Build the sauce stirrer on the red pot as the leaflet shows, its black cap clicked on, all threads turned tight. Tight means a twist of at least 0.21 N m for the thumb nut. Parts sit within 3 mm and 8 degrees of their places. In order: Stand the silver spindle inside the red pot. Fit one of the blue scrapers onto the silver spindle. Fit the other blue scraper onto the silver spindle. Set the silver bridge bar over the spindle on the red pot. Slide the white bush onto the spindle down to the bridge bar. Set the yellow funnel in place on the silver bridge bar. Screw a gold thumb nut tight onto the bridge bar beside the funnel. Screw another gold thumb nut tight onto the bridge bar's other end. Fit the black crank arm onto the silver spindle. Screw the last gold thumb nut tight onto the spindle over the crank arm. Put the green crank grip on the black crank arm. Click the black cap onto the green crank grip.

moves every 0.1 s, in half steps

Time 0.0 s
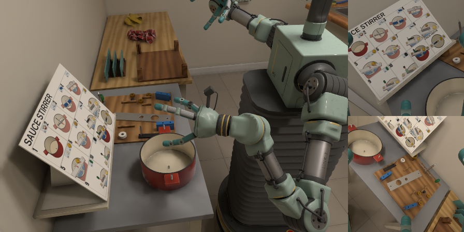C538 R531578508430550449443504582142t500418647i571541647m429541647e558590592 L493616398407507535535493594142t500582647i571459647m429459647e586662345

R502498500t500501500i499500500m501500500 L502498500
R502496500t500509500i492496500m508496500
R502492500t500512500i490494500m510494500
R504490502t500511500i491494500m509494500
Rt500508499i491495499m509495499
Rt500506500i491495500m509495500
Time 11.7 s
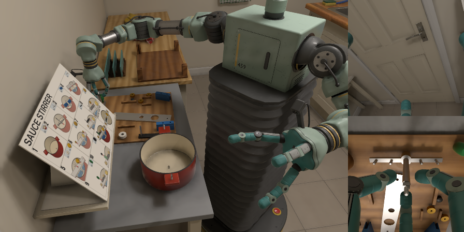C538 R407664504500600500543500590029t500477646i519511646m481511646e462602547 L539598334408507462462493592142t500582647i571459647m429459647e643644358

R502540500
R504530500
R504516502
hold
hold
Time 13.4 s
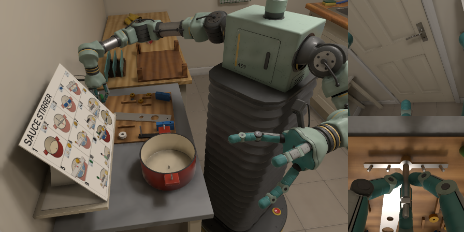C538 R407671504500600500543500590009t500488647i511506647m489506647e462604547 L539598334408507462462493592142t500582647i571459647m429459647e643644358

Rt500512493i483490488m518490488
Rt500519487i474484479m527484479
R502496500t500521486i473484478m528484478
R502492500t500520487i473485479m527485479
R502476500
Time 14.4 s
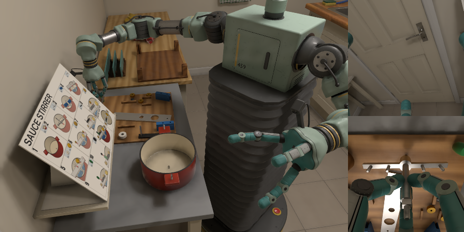C538 R406661504499600500543500590005t500489645i509505646m491506646e462600548 L539598334408507462462493592142t500582647i571459647m429459647e643644358

R508440497
R516442493
R541444479500498500500
R566448464
R591450448
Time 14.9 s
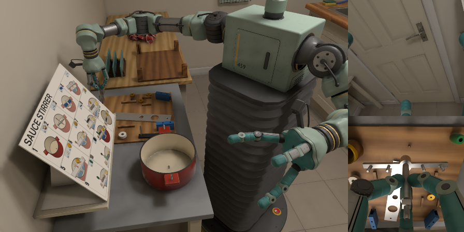C538 R410651502499600500543500590005t500489645i509505646m491506646e463596550 L539598334408507462462493592142t500582647i571459647m429459647e643644358

R604452441
R610454437
R612456437500498498500
R612454435
R612454435
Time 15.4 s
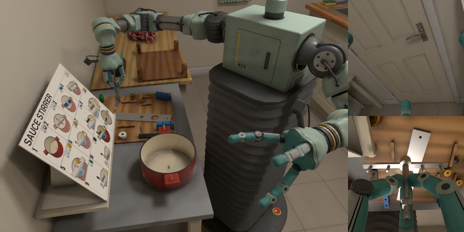C538 R435640487499600500542500591005t500489645i509505646m491506646e463594551 L539598334408507462462493592142t500582647i571459647m429459647e643644358

R612456435
R610460433500498500500
R605464427
R599470421
R591476416500498498500
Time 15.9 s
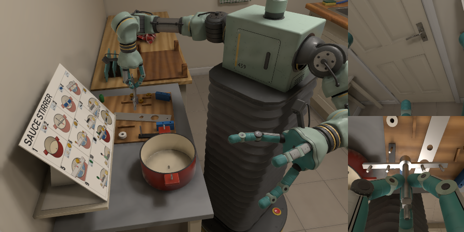C538 R456633474499600500541500591005t500489645i509505646m491506646e458594539 L539598334408507462461493592142t500582647i571459647m429459647e643644358

R584482410e467498392
R578490403e472496380
R571498397e478496375
R567502389500498500500e485496367
R561510386e495502362
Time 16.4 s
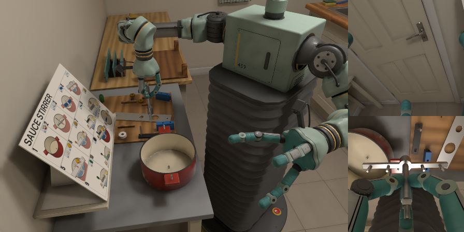C538 R474631450499600501540500592005t500489645i509505646m491506646e452593513 L539598333408507462461493592142t500582647i571459647m429459647e643644358

R558512382
R556512382498498500500
R557516386
R551522392498498500500e526504384
R541546417e524520414
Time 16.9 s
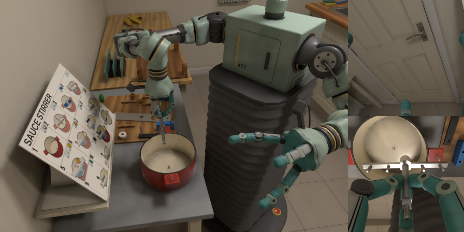C538 R487635424499600501538500592005t500489645i509505646m491506646e455595484 L539598333408507462461493592142t500582647i571459647m429459647e643644358

R526568444498498500500
R514580475
R506570494
R500544504
hold
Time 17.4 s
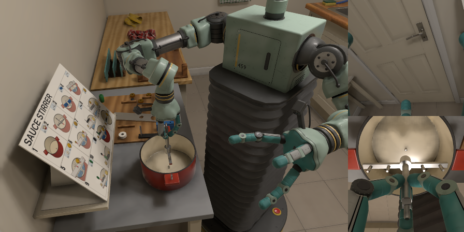C538 R490649416499600501538500593005t500489645i509505646m491506646e458603477 L539598333408507462462493592142t500582647i571459647m429459647e643644358

hold
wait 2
R500496502
hold
R498496502
R498496504
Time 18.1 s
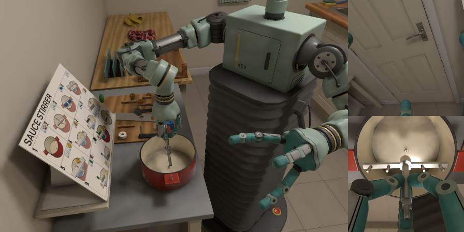C538 R490651417499600500538500593005t500489645i509505646m491506646e458604478 L539598333408507462462493592142t500582647i571459647m429459647e643644358

R498496504i473486479m526484480
hold
hold
R500506502
R500518502502502498500
